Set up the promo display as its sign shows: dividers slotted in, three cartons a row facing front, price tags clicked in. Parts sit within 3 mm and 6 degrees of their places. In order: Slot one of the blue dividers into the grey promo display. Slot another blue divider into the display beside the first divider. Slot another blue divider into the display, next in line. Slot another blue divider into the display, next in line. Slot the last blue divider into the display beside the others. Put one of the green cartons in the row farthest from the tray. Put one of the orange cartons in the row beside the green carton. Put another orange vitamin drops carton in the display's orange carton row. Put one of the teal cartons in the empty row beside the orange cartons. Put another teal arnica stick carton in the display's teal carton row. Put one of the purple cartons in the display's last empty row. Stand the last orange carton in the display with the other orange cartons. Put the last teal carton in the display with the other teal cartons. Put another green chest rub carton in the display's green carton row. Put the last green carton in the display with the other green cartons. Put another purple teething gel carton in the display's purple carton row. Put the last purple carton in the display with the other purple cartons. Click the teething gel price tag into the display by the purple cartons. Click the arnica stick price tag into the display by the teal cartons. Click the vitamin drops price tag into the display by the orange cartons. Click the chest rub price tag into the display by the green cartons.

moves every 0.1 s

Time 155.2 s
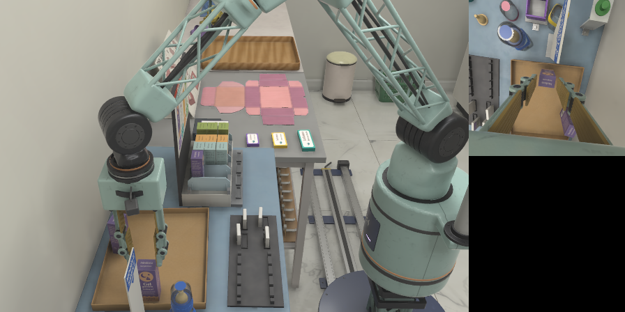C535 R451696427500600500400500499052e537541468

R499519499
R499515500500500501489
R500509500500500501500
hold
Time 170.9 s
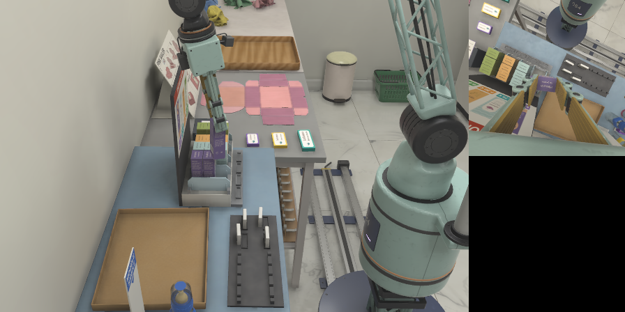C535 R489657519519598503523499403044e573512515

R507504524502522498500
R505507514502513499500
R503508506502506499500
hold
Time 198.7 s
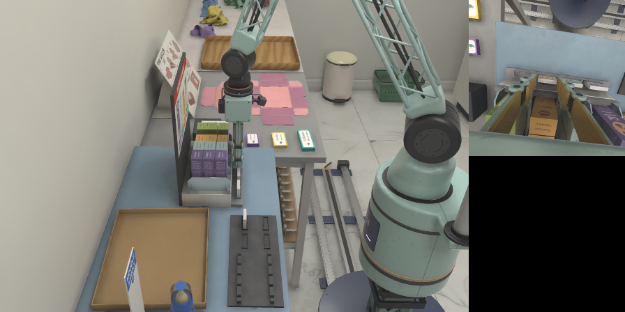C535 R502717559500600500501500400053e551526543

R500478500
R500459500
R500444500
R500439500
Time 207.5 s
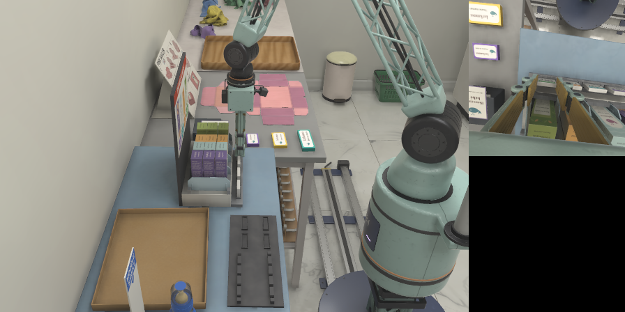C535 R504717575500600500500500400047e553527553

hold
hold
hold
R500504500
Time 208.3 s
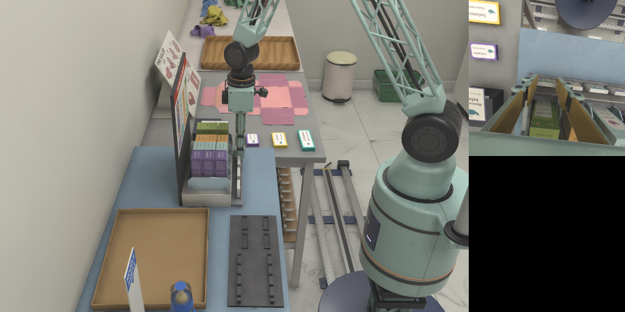C535 R504719576500600498500498400047e552528554

R500516500
R500517500
hold
hold
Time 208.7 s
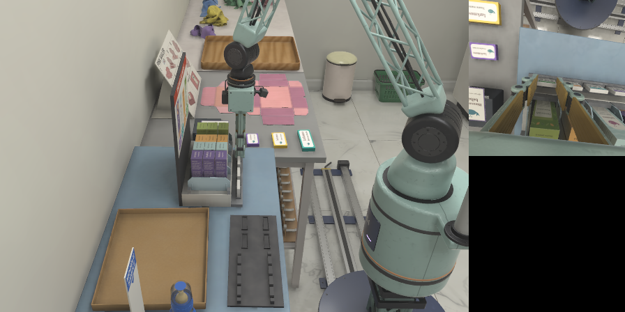C535 R504719576500600498500498400047e551529554

R500509499
R500502499502500499510
R500501499502500500506
R500501499502500500500
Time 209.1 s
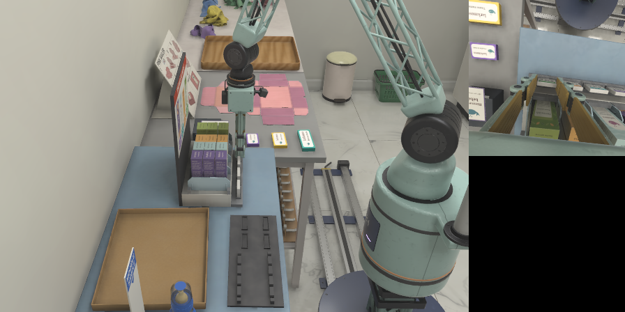C535 R504719576500600498500498400054e552528554

hold
R500499499
R500492499
R500481498
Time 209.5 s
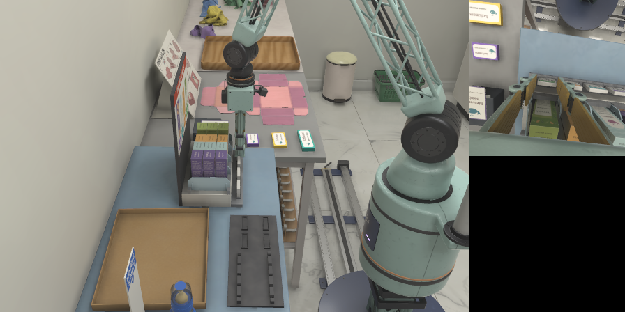C535 R504717575500600499500499400053e552528553

R501464497
R502452494501500500540
R505447482500500500540
R508451469500500499540
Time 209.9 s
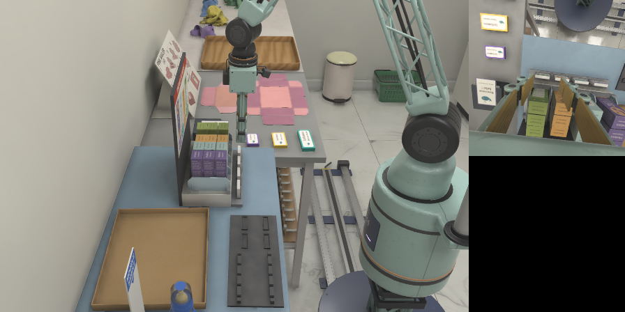C535 R505697570499600500500500400073e567518544

R510457462500500499540
R510463460499500499540
R509470465498500499540
R507476472498500499540
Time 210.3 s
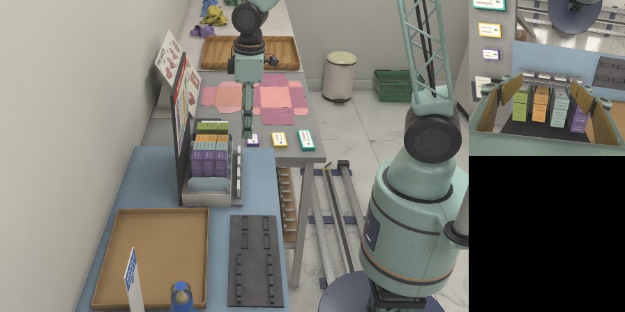C535 R509682555499600502500502400126e583509531

R505484481498500499540
R503491488498500499540
R501497495498500499528
R500499498
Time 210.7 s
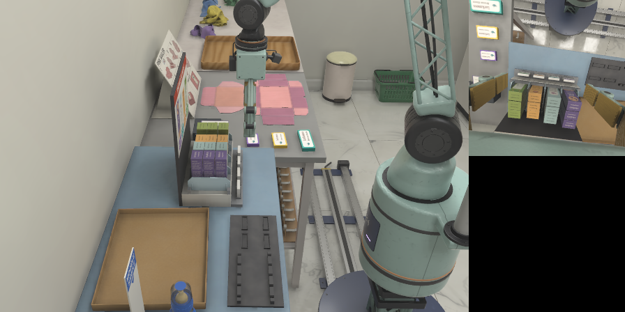C535 R511678551500600501500501400176e588507528

hold
hold
R499508506500500500460
R496519514500500500460
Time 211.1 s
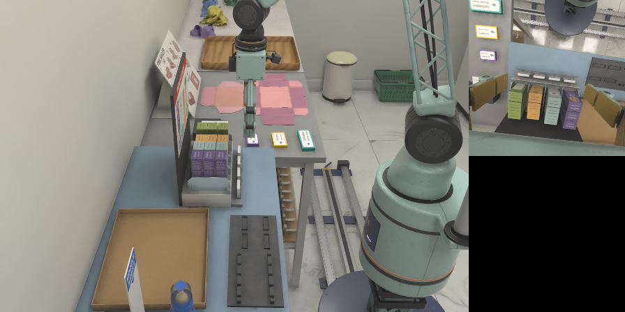C535 R510680552500600500500500400171e587508528

R493535526500500500460
R491546535500500500460
R490552538500500500460
R490551537501500501460
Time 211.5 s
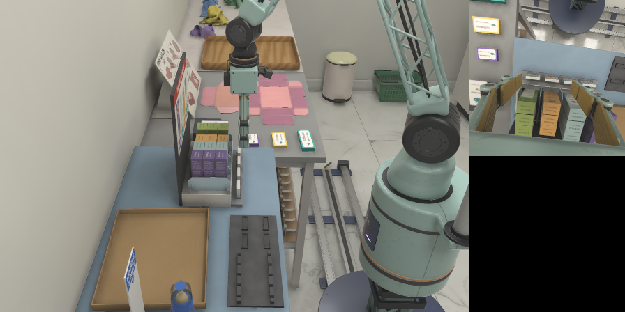C535 R506700566501600498500498400114e569516540

R492543531502500501460
R494534524502500501460
R496523514502500501460
R498514507502500501460
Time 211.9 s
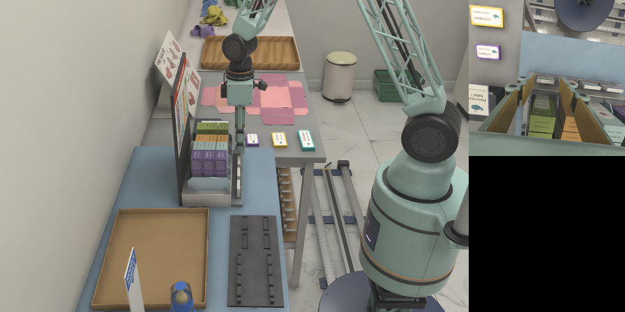C535 R504713575501600498500498400056e556525551

R500506502502500501460
R500501501502500501460
R500499500501500501465
hold
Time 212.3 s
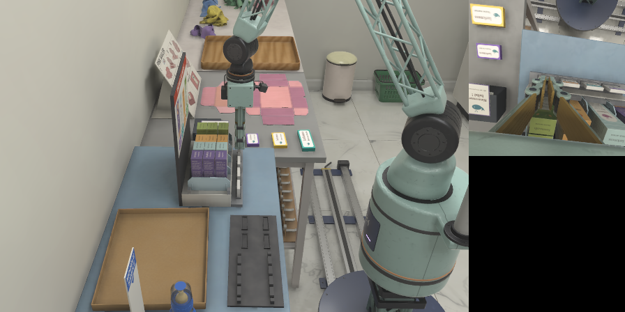C535 R504714575500600500500500400000e555526551

hold
R500506500
R500512500
R500514500
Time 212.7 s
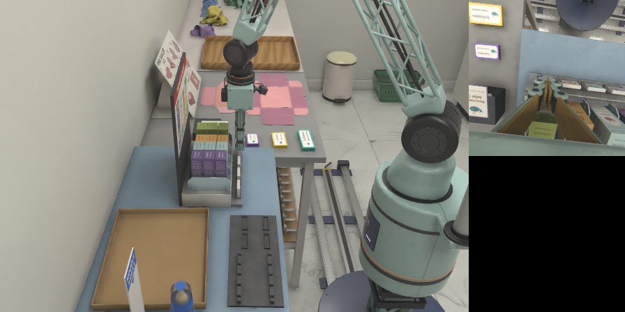C535 R504716575500600500500500400000e554527552

R500513500
R500514500
hold
hold
R500505500
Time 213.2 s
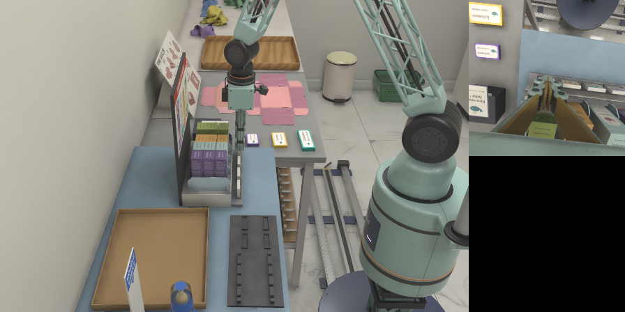C535 R504716575499600500500500400000e554527552

R500497498
R500492487
R499489474
R499494465
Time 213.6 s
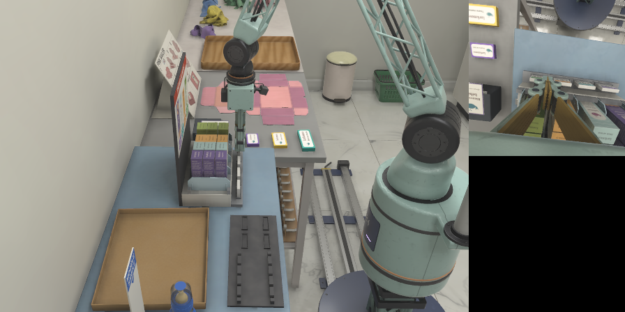C535 R504713568500600500500500400000e555525548

R499502463
R500509474
R500513488
R500514498
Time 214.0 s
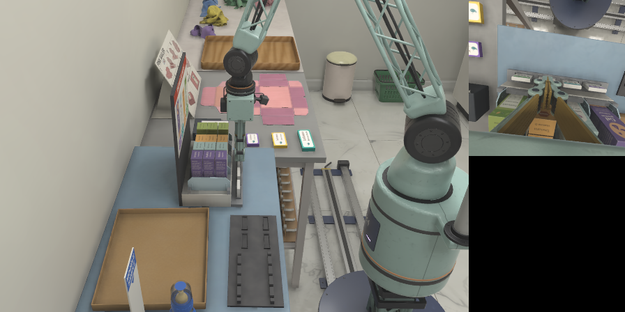C535 R504716559500600501500501400000e552525542

R500513500
R500514500
hold
hold
R500505500
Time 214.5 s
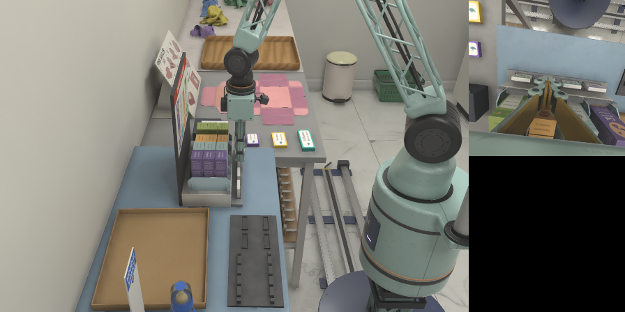C535 R504716559500600500500500400000e552525542

R500497498
R500492487
R500489474
R500494464
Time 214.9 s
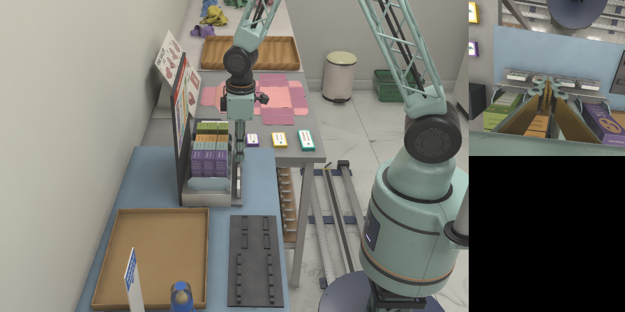C535 R504713553500600500500500400000e555523538

R499501463
R499509474
R500514488
R500515498
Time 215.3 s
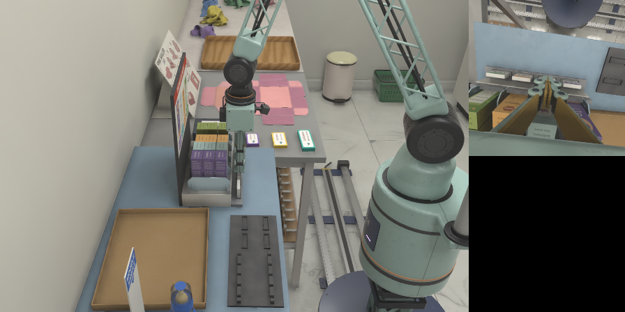C535 R504716542500600501500501400000e552524531

R500513500
R500514500
hold
hold
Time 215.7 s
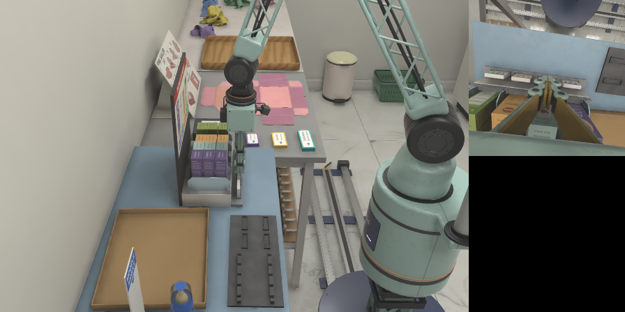C535 R504716542499600500500500400000e552524532

R500505500
R500497498
R500492487
R499489475
